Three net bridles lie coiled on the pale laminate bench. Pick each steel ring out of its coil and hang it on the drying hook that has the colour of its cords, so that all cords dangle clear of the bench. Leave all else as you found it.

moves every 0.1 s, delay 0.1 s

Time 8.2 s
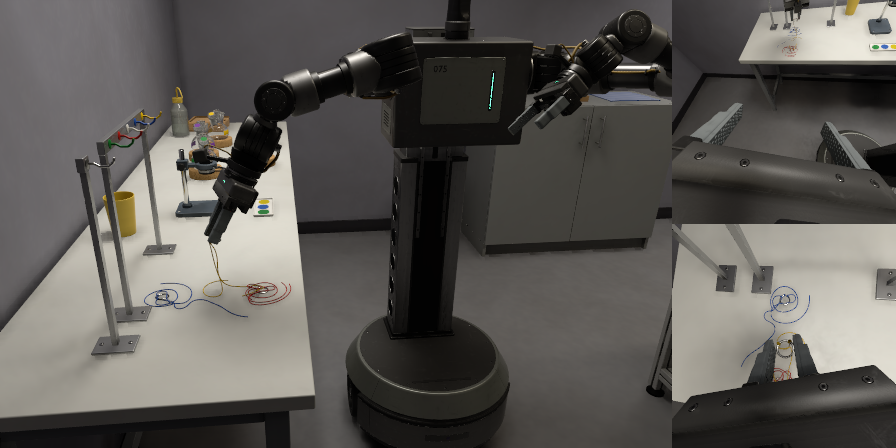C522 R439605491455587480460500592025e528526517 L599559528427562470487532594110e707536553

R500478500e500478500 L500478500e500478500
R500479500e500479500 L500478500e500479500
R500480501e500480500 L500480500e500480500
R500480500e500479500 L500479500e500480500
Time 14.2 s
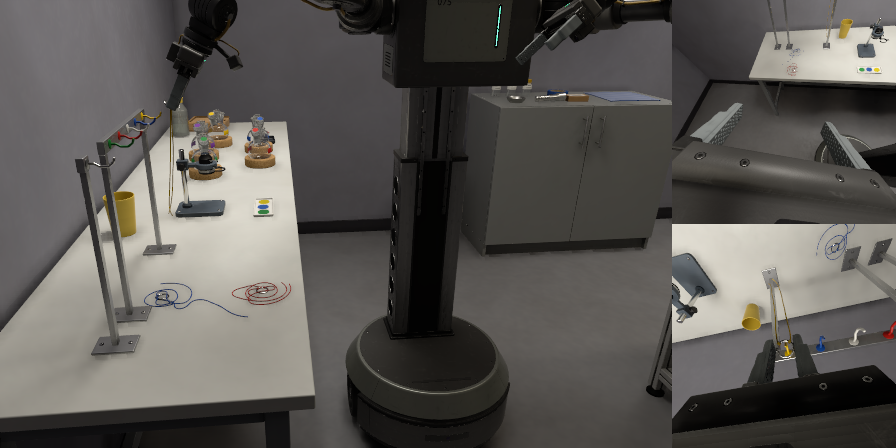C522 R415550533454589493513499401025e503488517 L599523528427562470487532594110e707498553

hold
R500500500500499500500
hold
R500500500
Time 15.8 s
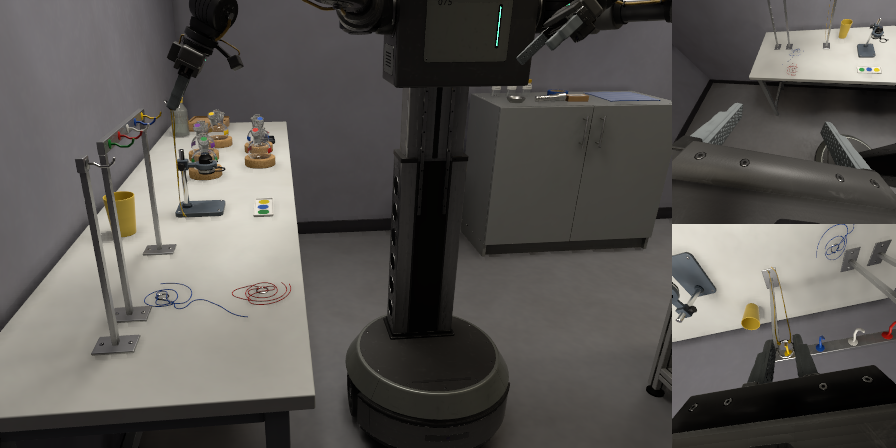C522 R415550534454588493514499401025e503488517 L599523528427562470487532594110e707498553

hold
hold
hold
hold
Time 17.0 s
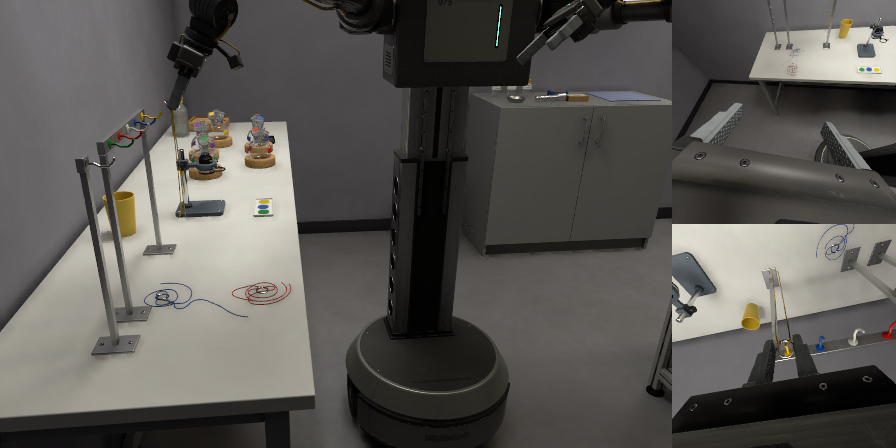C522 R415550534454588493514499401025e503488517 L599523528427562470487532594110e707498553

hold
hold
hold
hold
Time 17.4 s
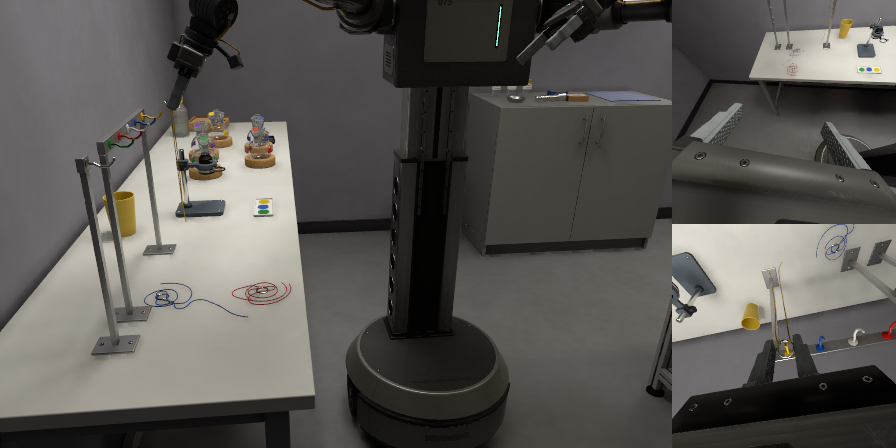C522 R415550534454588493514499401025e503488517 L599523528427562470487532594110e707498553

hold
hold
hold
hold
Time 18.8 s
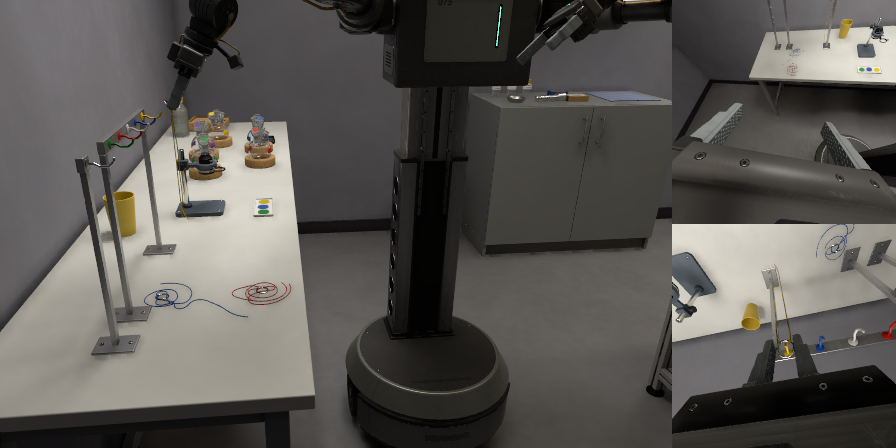C522 R415550534454588493514499401025e503488517 L599523528427562470487532594110e707498553

R493506500
R491508499
R491508499e492503501
R491508499e492503501
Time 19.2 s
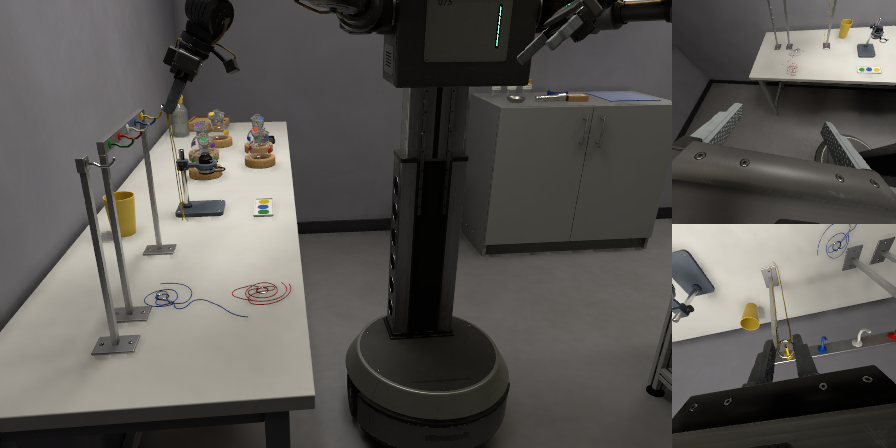C522 R412552533454589493514500401025e501489517 L599523528427562470487532594110e707498553

R492508500e494506500
R493509500e494507500
R495509500
R496507499
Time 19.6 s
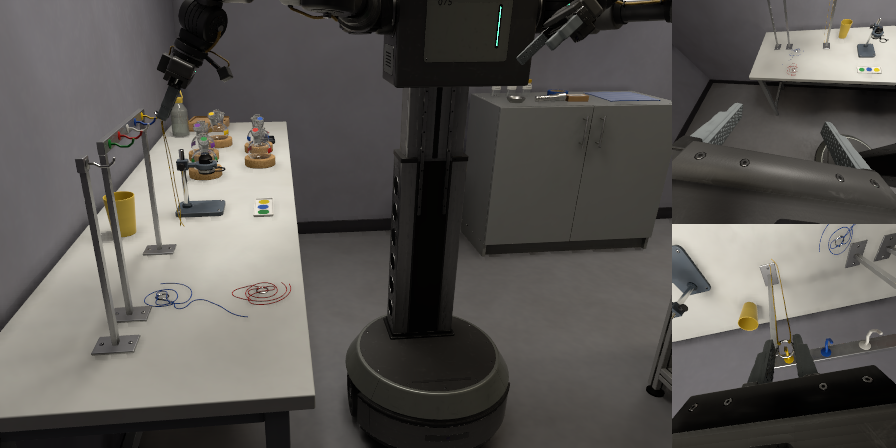C522 R409556533454589493514500401025e498491518 L599523528427562470487532594110e707498553

R498505500
R499502500
hold
hold
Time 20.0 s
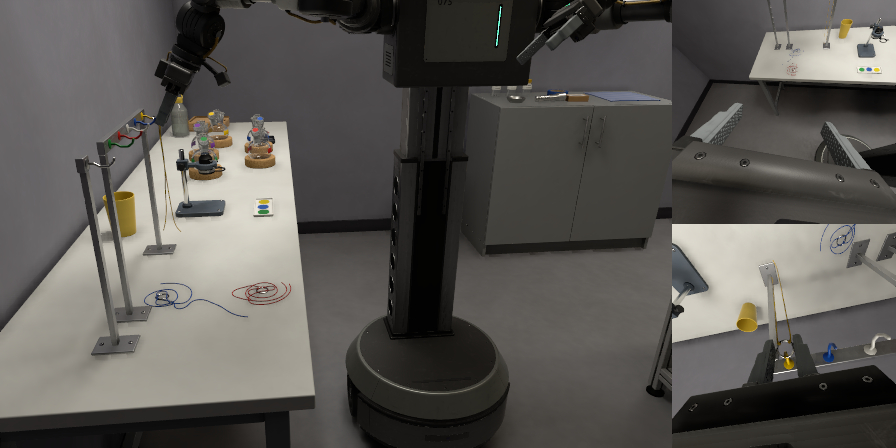C522 R408558533454589493514499401025e497493518 L599523528427562470487532594110e707498553

hold
hold
hold
hold
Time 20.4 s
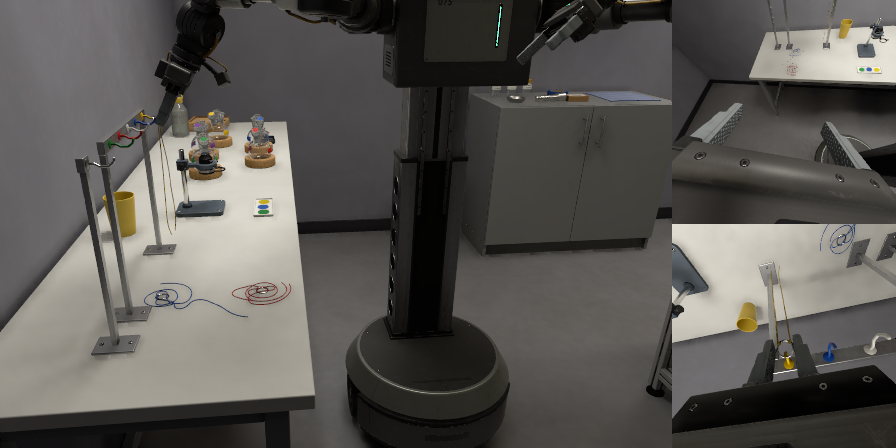C522 R408558533454589493514499401025e497493518 L599523528427562470487532594110e707498553

hold
hold
hold
hold
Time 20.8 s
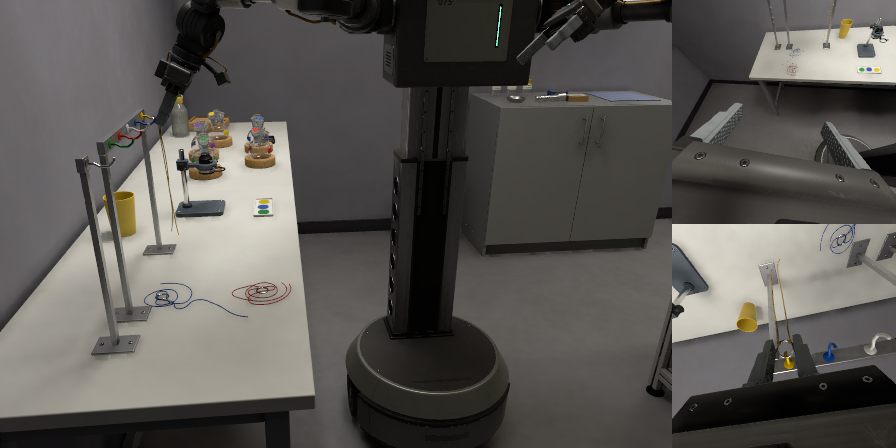C522 R408558533454588493514499401025e497493518 L599523528427562470487532594110e707498553

hold
hold
hold
hold
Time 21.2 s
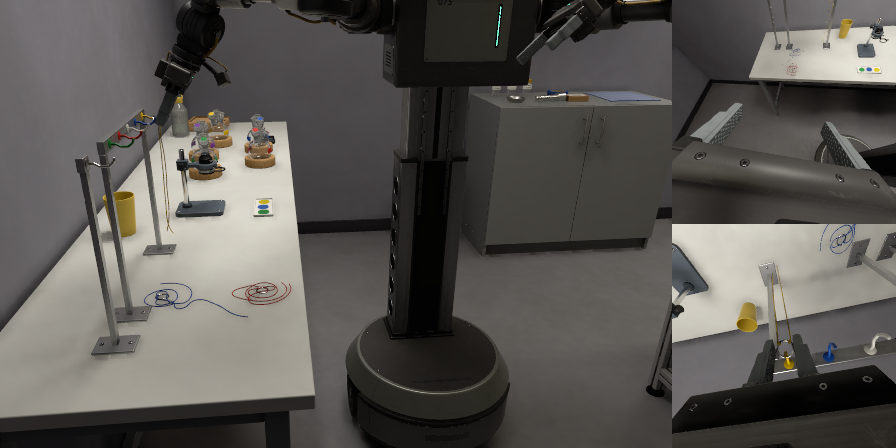C522 R408558533454588493514499401025e497493518 L599523528427562470487532594110e707498553

hold
hold
hold
hold
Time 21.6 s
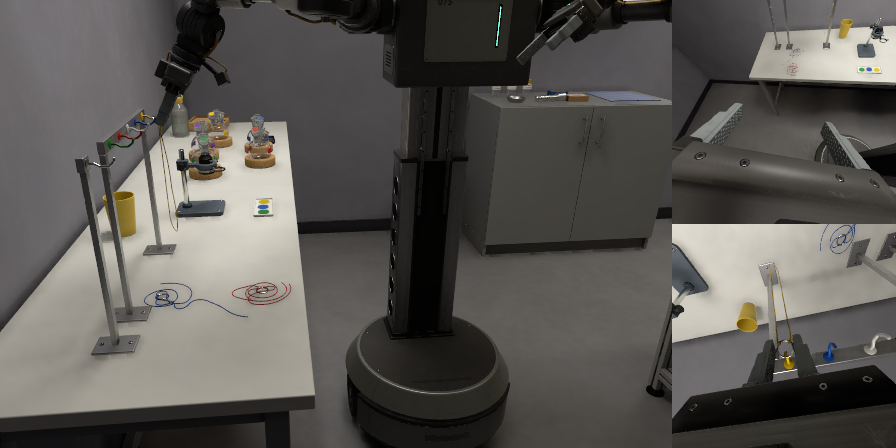C522 R408558533454588493514499401025e497493518 L599523528427562470487532594110e707498553

hold
R500500500500500500507
hold
hold
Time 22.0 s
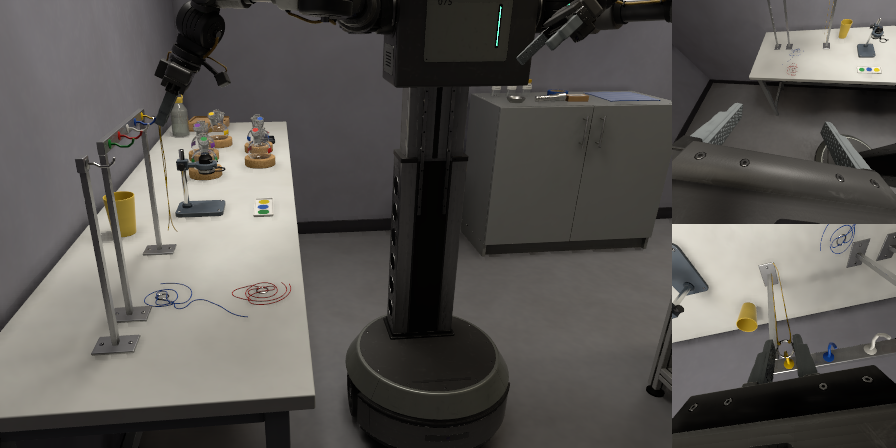C522 R408558533454588493514499401026e497493518 L599523528427562470487532594110e707498553

hold
hold
hold
hold
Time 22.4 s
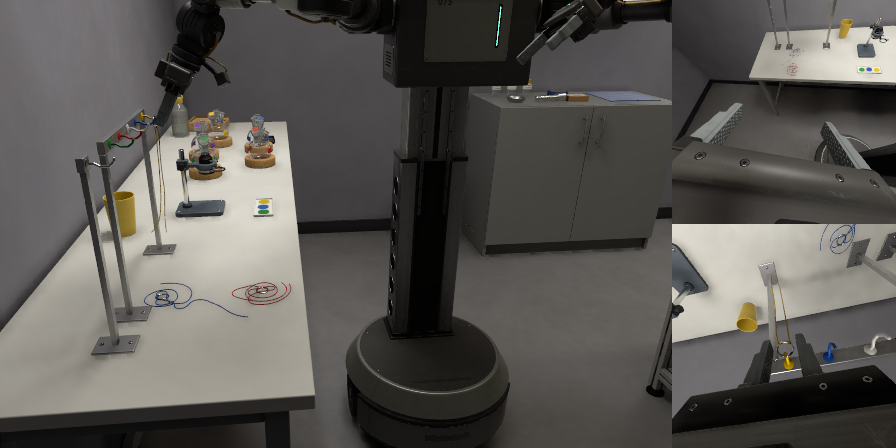C522 R408558533454589493514499401032e497493518 L599523528427562470487532594110e707498553

hold
hold
hold
hold
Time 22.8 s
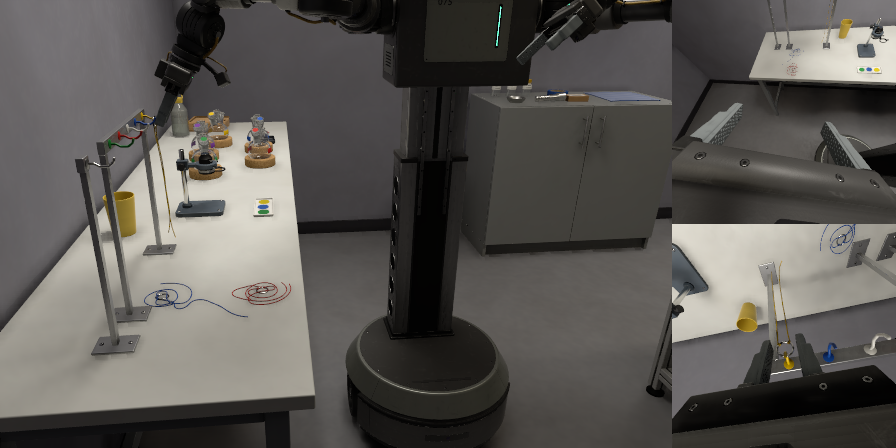C522 R408558533454589493514499401032e497493518 L599523528427562470487532594110e707498553

hold
hold
hold
hold
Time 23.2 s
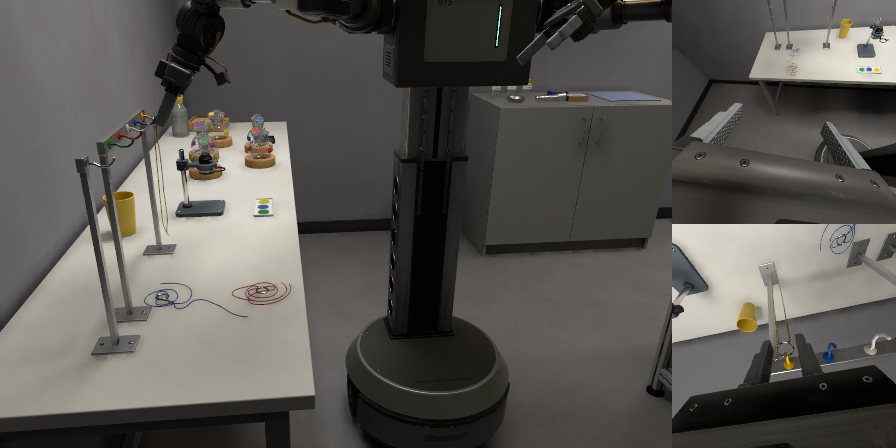C522 R408558533454589493514499401032e497493518 L599523528427562470487532594110e707498553

hold
hold
hold
hold
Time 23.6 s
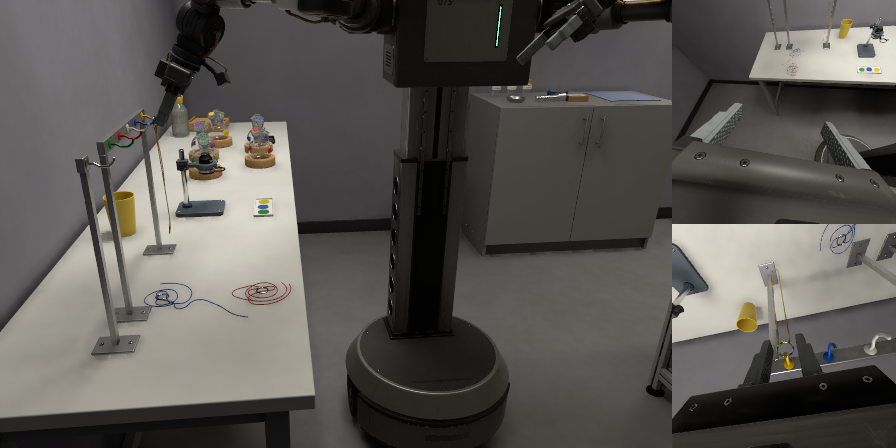C522 R408558533454589493514499401032e497493518 L599523528427562470487532594110e707498553

hold
hold
hold
R506497501
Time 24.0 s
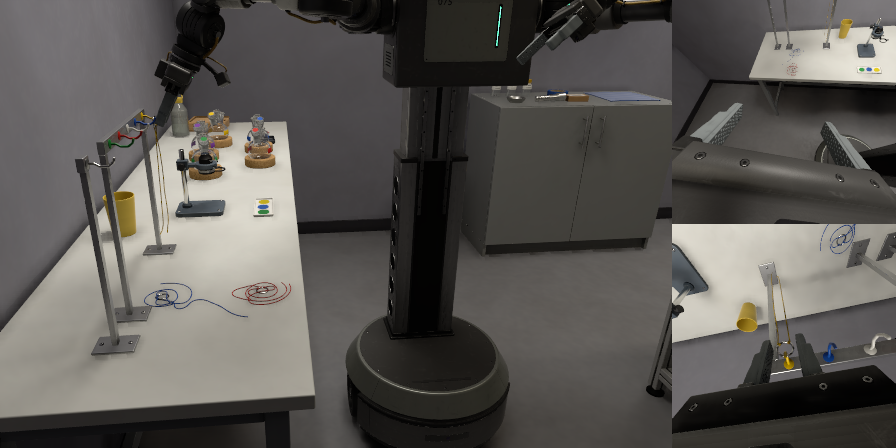C522 R408558533454589493514499401032e497493518 L599523528427562470487532594110e707498553

R513494502
R527492504500501500500
R538493503499503500500
R541505492493512500500
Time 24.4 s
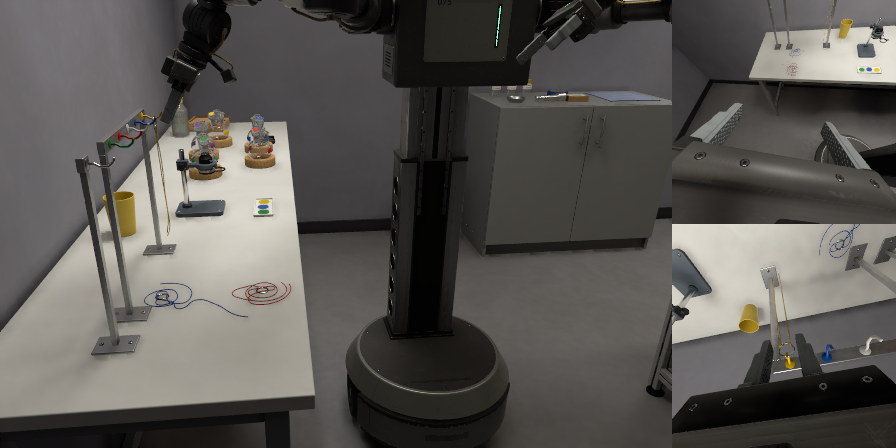C522 R413556534454588493514499401032e501492517 L599523528427562470487532594110e707498553

R535518479487522500500
R519527470483530500500
R503528468480534500500e521523499
R495526470478536500500e513519499
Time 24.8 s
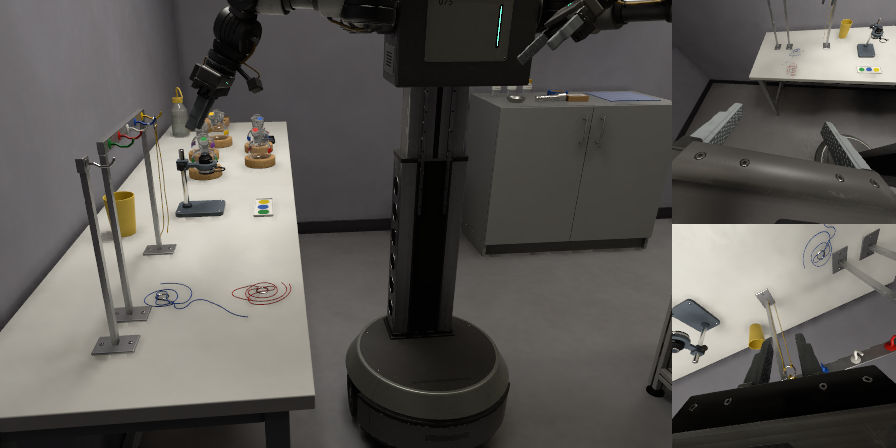C522 R426561527452587492488484402032e517498515 L600523529427562470487532594110e707498553

R494523472477537500500e510517499
R495521473476537500500e508514500
R496523474476536500500e505514500 Le501502500
R495520473476535500500e502509501
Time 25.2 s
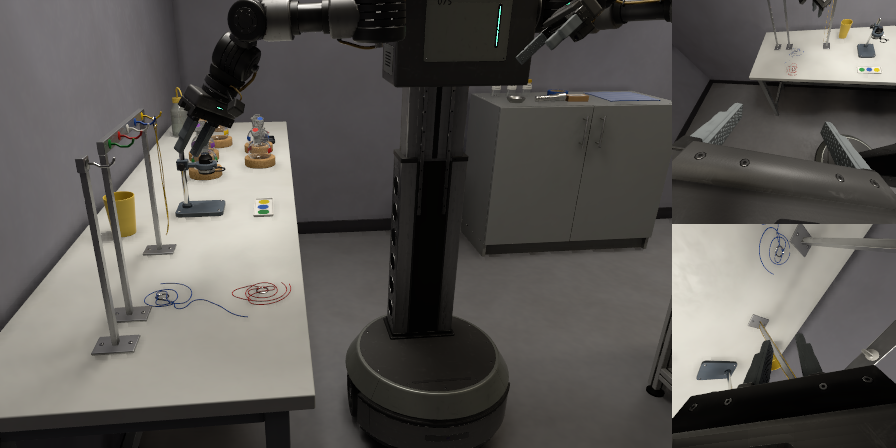C522 R424571516448585491443458429032e521505515 L599523529427562470487532594110e707498553

R494520473476535499500
R492522475475535498500
R492522476475535498500
R492522476474535497500
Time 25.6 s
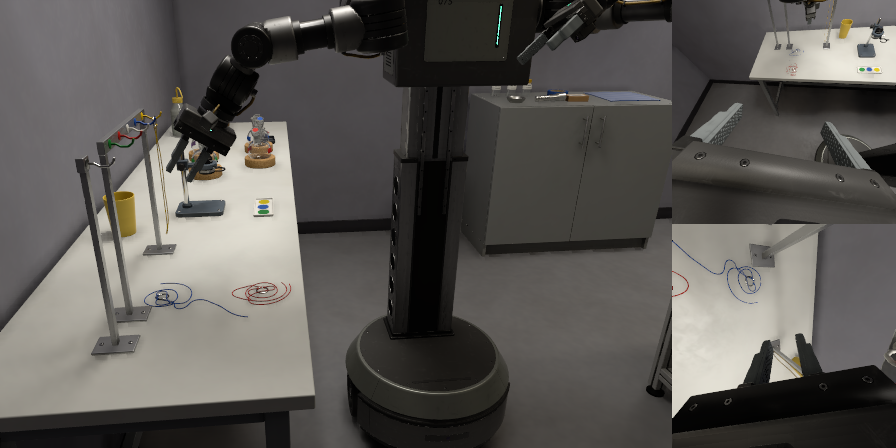C522 R422580505444583490420444480032e521508515 L599523528427562470487532594110e707498553

R492521476475534496500
R492522477475534495500
R491523479475534494500
R491525481475535494500e474499501
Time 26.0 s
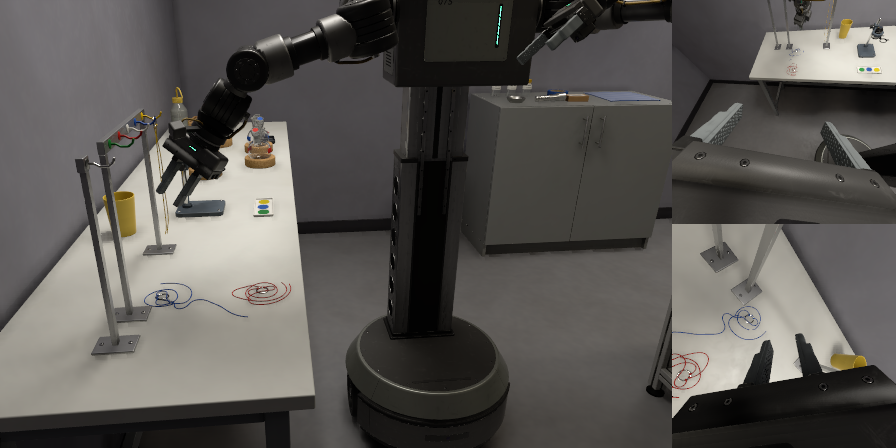C522 R419589495444582489421451538032e514509515 L599523528427562470487532594110e707498553

R491527482475535493500e471501502
R492532483476535493500e470506504
R492540483477534492500
R493550484481528493500e470533510
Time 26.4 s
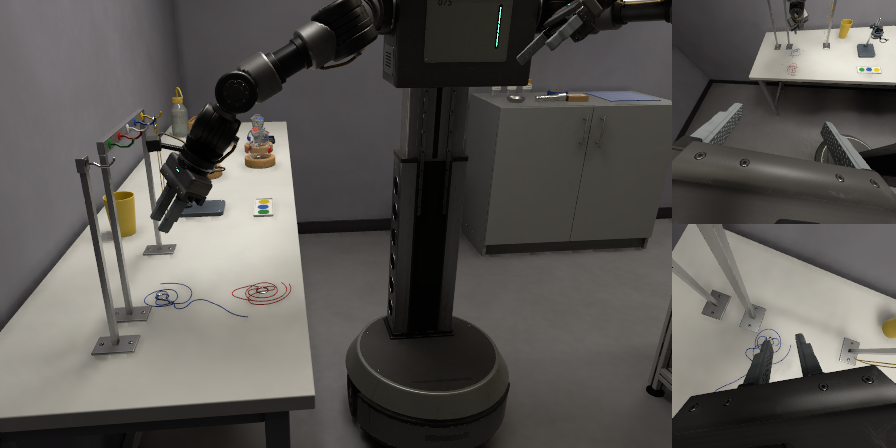C522 R415600488446583488448479583032e503510516 L599523529427562470487532594110e707498553

R494557487486520495500e475550513
R497555493493510498500e483552515
R499545497497504499500e486543515
R501531500
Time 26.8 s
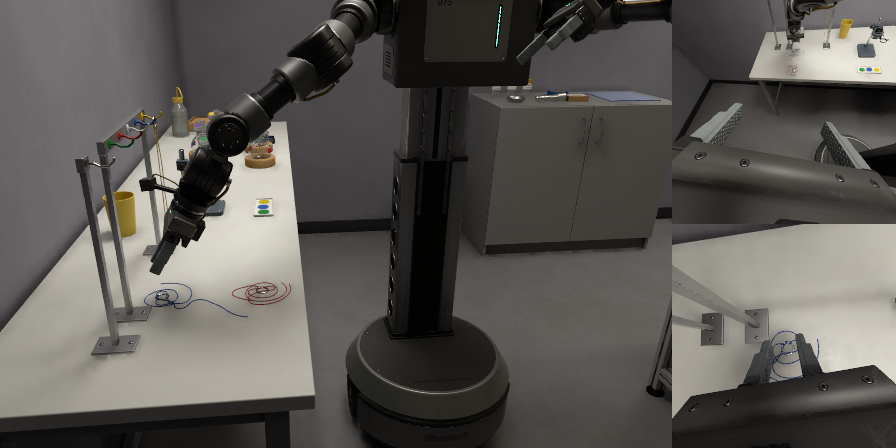C522 R413621482448585487475499597032e492526521 L599523528427562470487532594110e707498553

R501519501
R501509500
R500503500500499500500
hold
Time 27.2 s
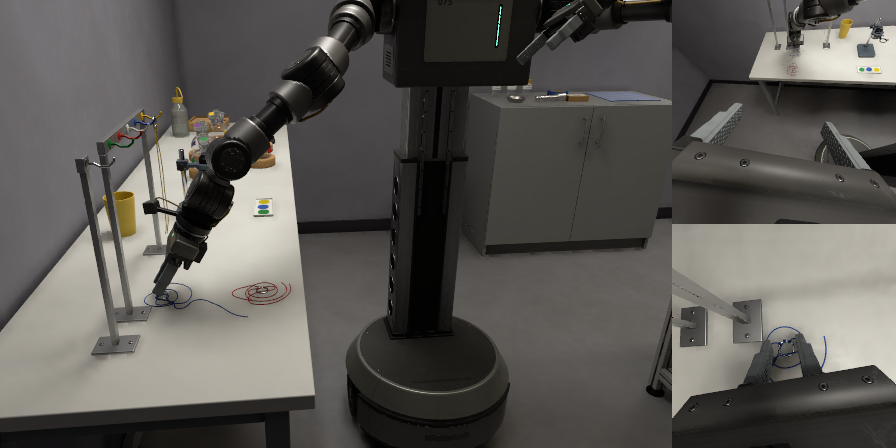C522 R413630482448585487476500597032e489535524 L599523529427562470487532594110e707498553

hold
R501501500
R500502500
R500504500
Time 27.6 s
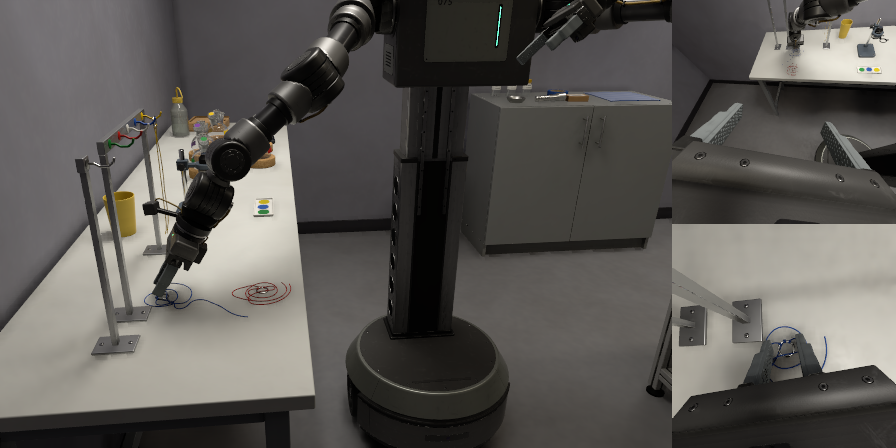C522 R413630482448585487475500597032e489535524 L599523528427562470487532594110e707498553

R499504500
R500505500
R500504500
R500504500
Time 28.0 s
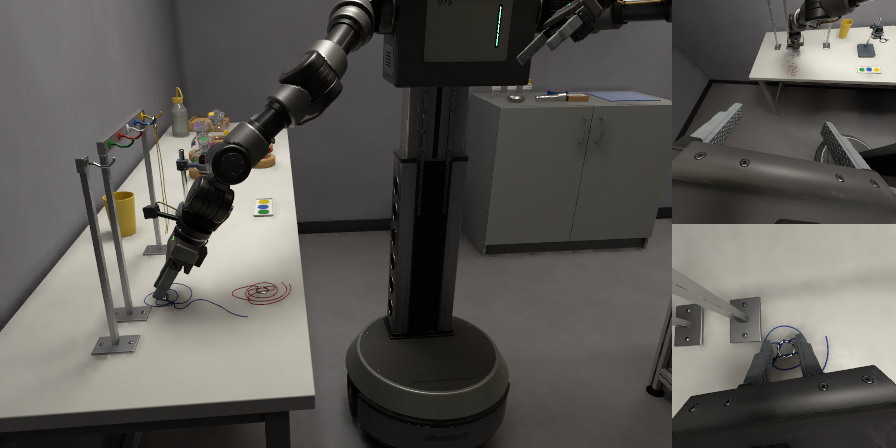C522 R413632482449585487475500597032e488536525 L599523528427562470487532594110e707498553

R500503500
R500503500e500507503
R500503500e501508503
R500504500
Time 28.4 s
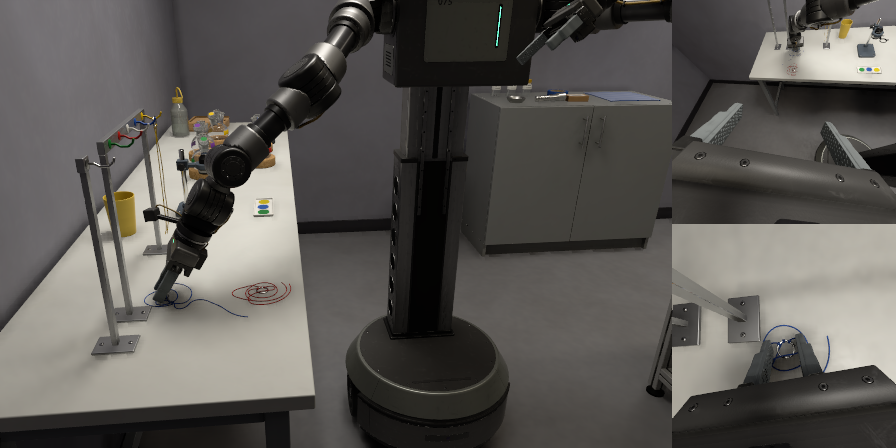C522 R413633482448585487475500597032e488538526 L599523528427562470487532594110e707498553

R500504501
R500500500
hold
R500500500
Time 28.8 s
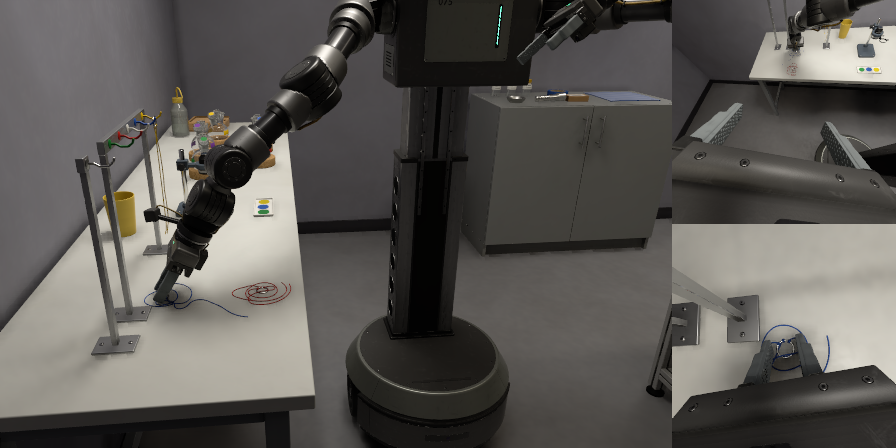C522 R413633482448585487475500597032e488539527 L599523529427562470487532594110e707498553

hold
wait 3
R500501500
R500502500500500500490
hold
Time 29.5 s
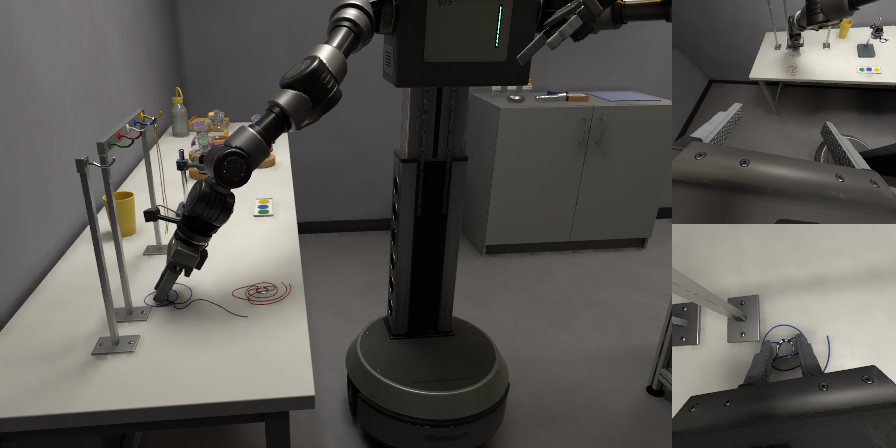C522 R413633482448585487475500597032e488539526 L599523528427562470487532594110e707498553

hold
hold
hold
hold
R500495500
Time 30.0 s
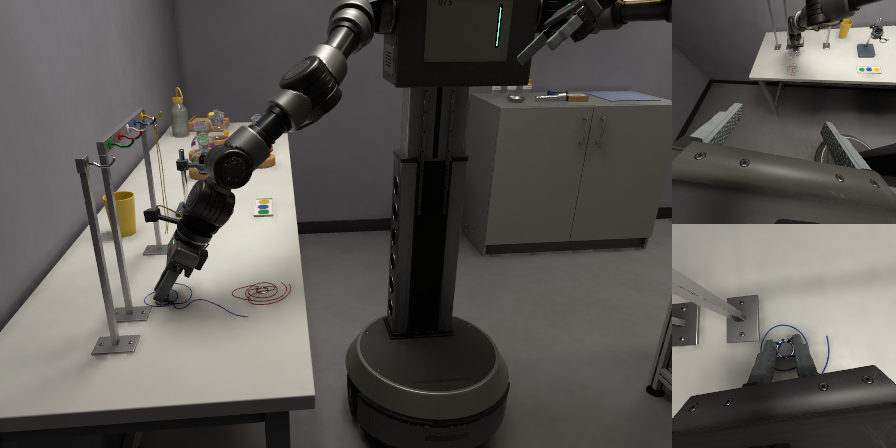C522 R413633482448585487475500597025e488539527 L599523529427562470487532594110e707498553

R500487500
R501473500500499500500
R505460500502497500500
R509447502506489502500
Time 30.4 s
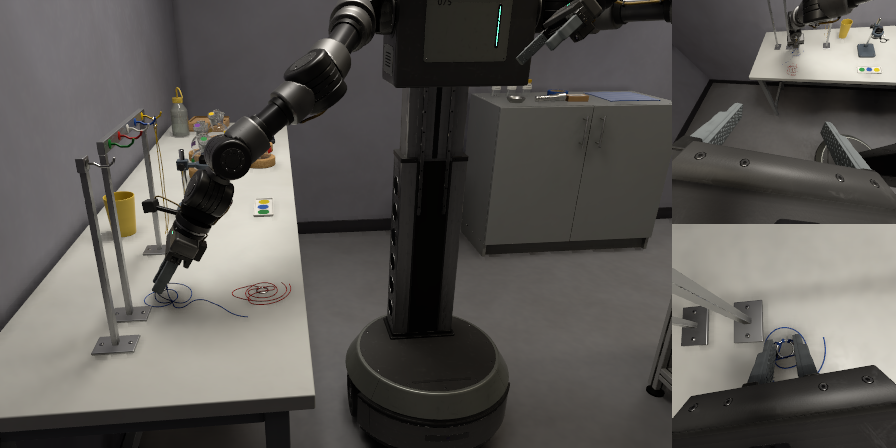C522 R413627482449585486474500597025e491535524 L599523528427562470487532594110e707498553

R513442503511480503500
R514444502515471504500
R513450501518466505500
R512456502519464506500
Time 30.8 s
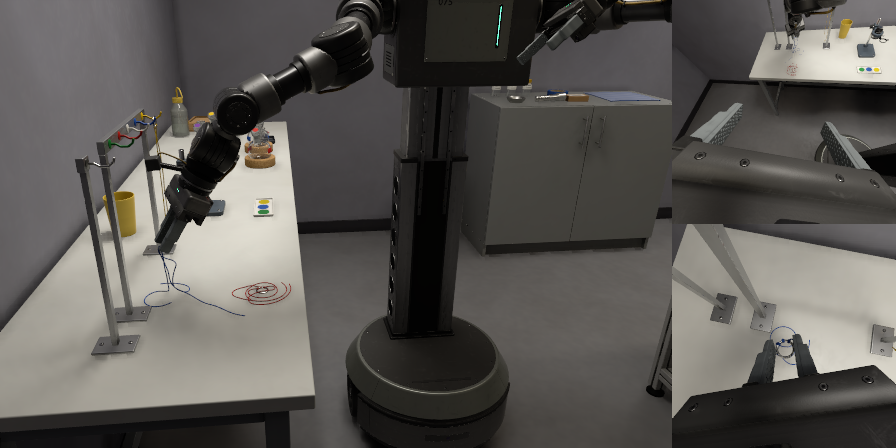C522 R418605483449585484447484583025e504522518 L599523528427562470487532594110e707498553

R512460502520463506500
R512461502520463507500e519487497
R512460502519463507500
R513460504519463507500
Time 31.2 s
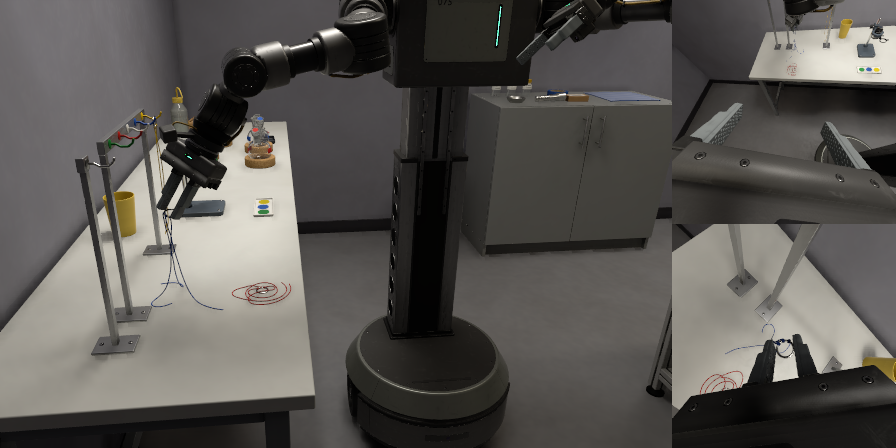C522 R423588484450585481417460540025e514516516 L599523528427562470487531594110e707498553

R512461505519463507500
R511461507518463507500
R511462509518463508500
R510462512518463508500
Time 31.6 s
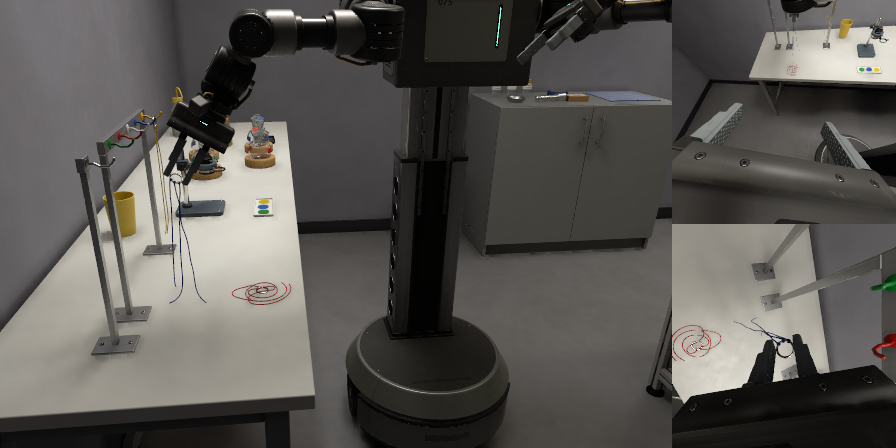C522 R428572486452585477416448484025e520512515 L599523528427562470487532594110e707498553

R509463515519462509500e507481499
R507464519518463509500e504472499
R506468525518463509500e503463501
R501471534517463509500e498455502
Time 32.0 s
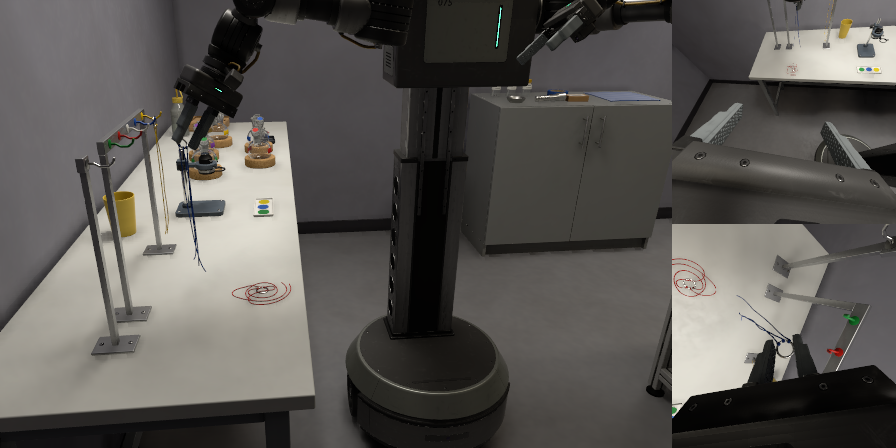C522 R431557493454585474444449434025e523505515 L599522528427562470487532594110e707499553

R497478545517464509500e491452504
R489483552514471508500e479457505
R481490554511479506500e468463506
R472498540506488503500e460471507
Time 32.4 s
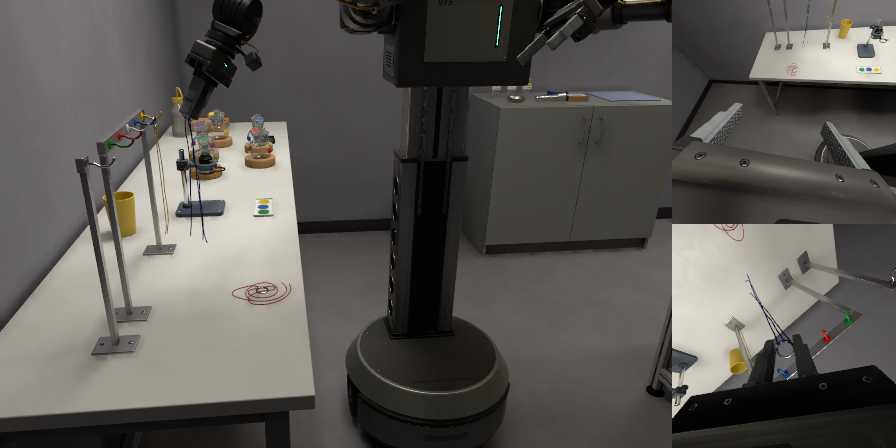C522 R429549510456585471486461409025e520487517 L599523529427562470487532594110e707498553

R468502522e460483506
R473504508e470495504
R482503502e482500502
R492502500
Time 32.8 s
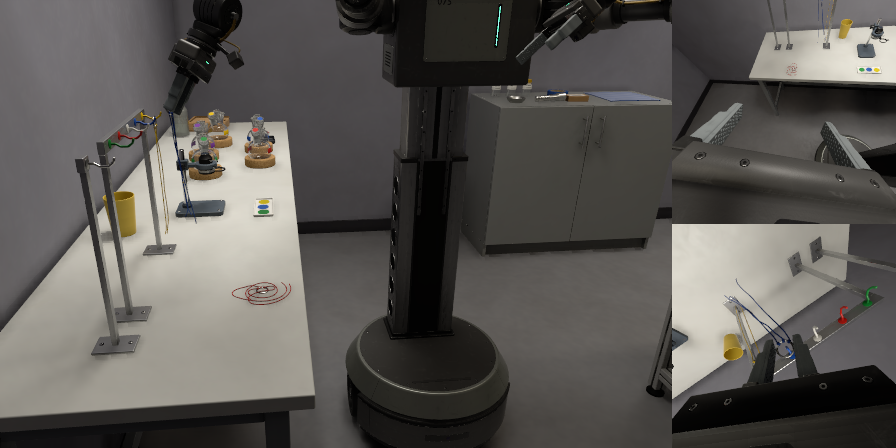C522 R418550518457585470493464407025e505479519 L599523529427562470487532594110e707498553

hold
hold
hold
hold
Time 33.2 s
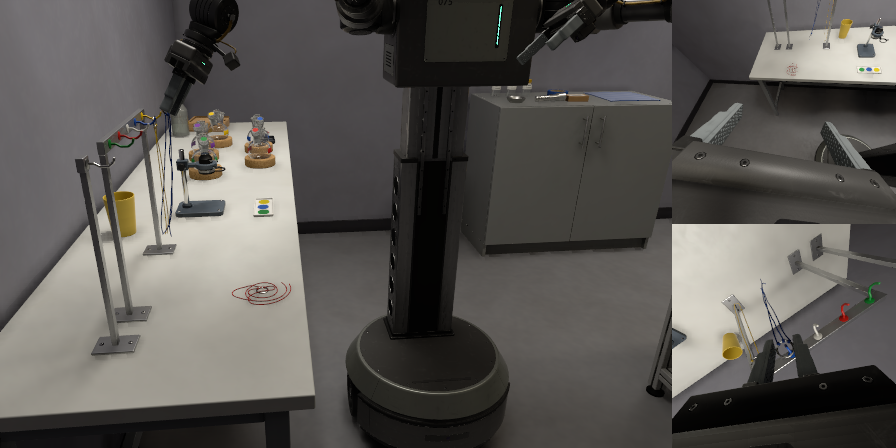C522 R417550519457585471493464407025e503479519 L599523529427562470487532594110e707498553

hold
hold
hold
R500499500
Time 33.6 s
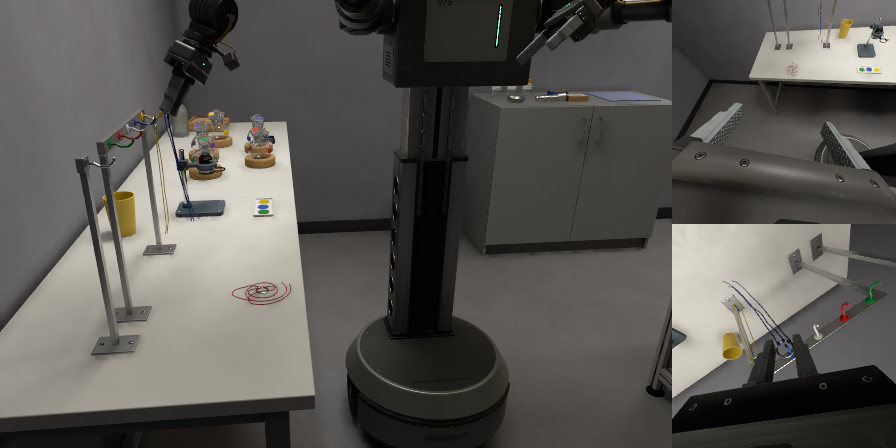C522 R417550518457585471493464407025e503480519 L599523528427562470487532594110e707498553

hold
hold
hold
hold
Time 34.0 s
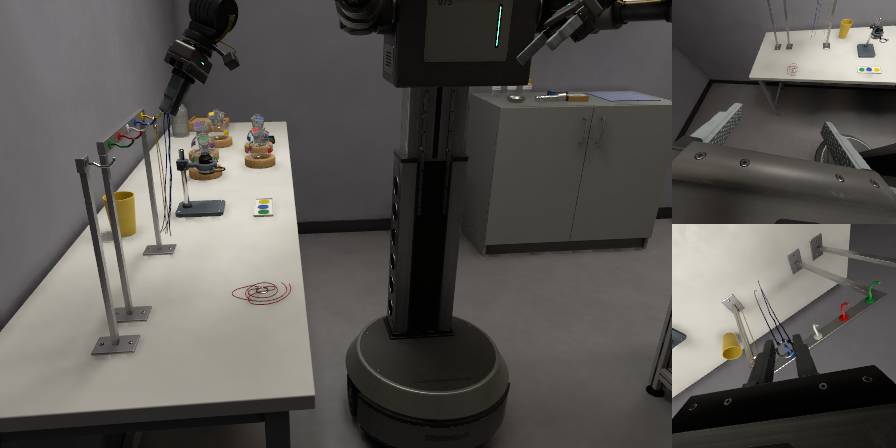C522 R417550518457585471493464407025e503480519 L599523528427562470487532594110e707498553

hold
hold
hold
hold
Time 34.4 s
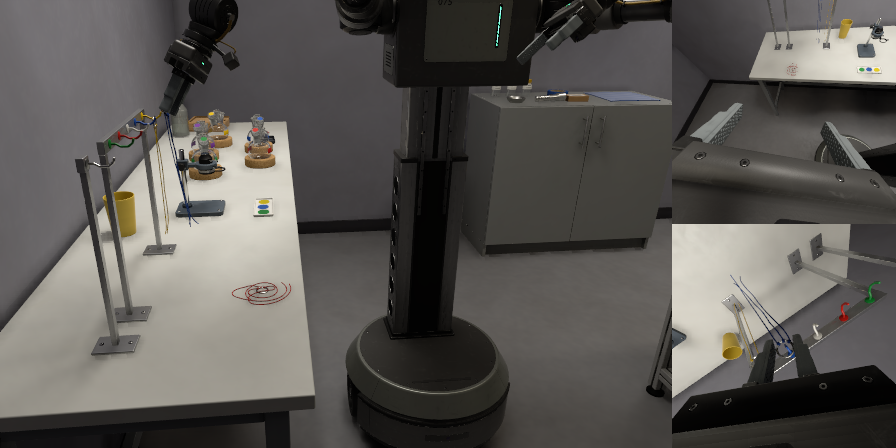C522 R417550518457585471493464407025e503479519 L599523528427562470487532594110e707498553

hold
hold
hold
hold
